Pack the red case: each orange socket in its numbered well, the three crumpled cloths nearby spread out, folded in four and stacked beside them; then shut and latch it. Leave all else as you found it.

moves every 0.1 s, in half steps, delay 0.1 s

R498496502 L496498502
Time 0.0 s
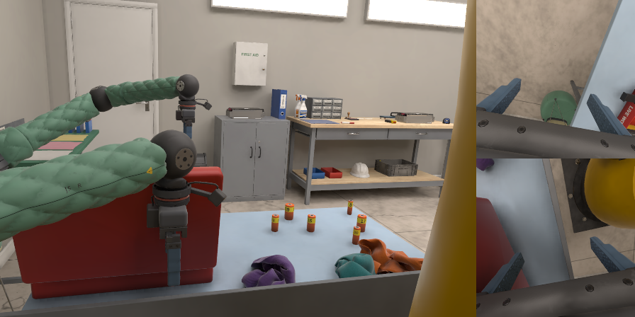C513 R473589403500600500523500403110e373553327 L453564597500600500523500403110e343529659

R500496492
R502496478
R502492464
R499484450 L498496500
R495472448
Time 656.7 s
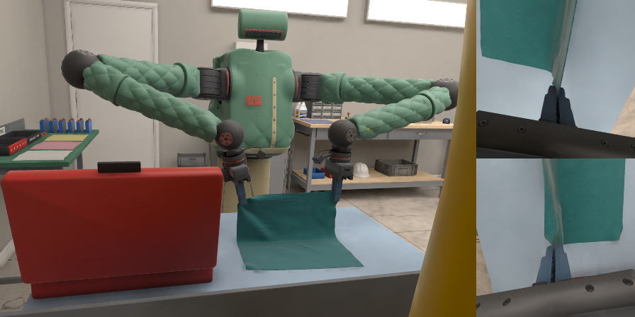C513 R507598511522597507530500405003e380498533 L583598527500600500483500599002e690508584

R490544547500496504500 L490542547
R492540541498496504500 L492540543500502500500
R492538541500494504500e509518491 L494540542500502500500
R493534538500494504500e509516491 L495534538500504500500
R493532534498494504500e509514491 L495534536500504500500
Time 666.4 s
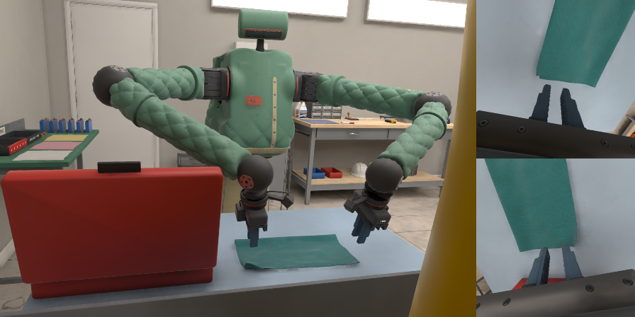C513 R516604471500597526524525406022e412504514 L589605483491596528470471591018e671515563

R513456509480472504500 L493462513482482494500
R511464511482474504500 L495468514484484495500
R511468509484478505500 L493470511486486495500
R508476505488486503500 L495476508490490497500
R506484505494490501500 L497484506494494497500
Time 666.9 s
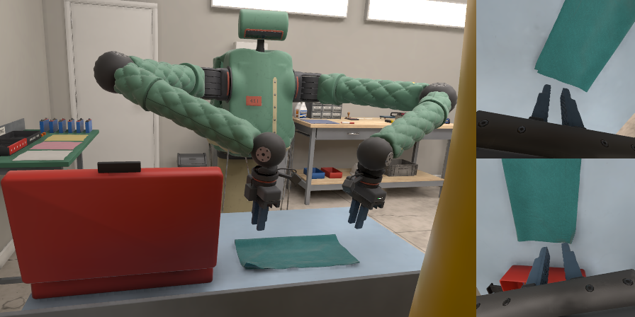C513 R519595472493599510543512410022e413496514 L587597485493599514457485589018e676509568

hold
hold
R500496502498500500500
hold
hold
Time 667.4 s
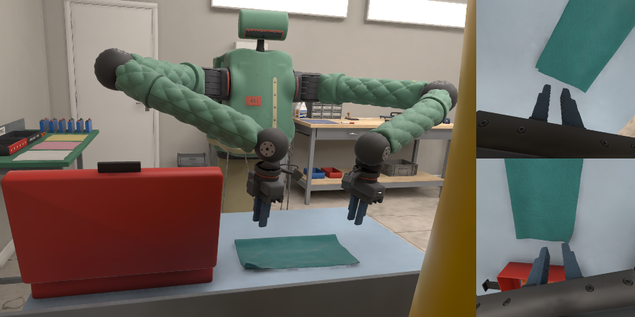C513 R519594472492599507545510412022e413495514 L587596485494599512455486588018e676508568

hold
R500498502500496500526 L490498503498494500524
R500500502502490498500 L479498506498490500500
R500500500502484496500 L463500511498484500500
R498502498502476496500 L447500513496476498500
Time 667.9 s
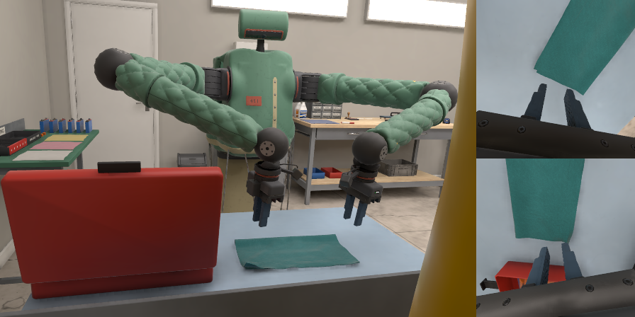C513 R519594472493599508550511414034e412496514 L584596486493599511450487586042e675508567

R498504500501470494500 L434500516494470497500
R498504500501468494500 L428500518494466497500e461506466
R498504498503468494500 L426500520494466497500e457500464
R498504498503466494500e510512495 L426500518494466497500
R498504498503466494500 L428500518494466497500
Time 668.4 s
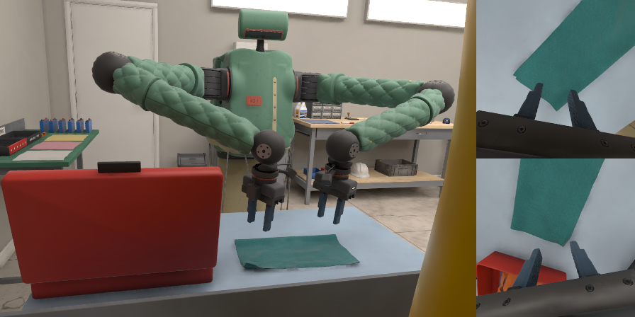C513 R518597471496600508575509435048e411498515 L564597491494600503425493566042e666507560

R500500498503466494500 L428500518492466497500
R498504500503466494500 L430502518494466497500
R498504498503466492500 L430502518494466497500
R498508498503466492500 L428504516494466497500e443508463
R496512500503468494500e513520493 L433508514494466497500
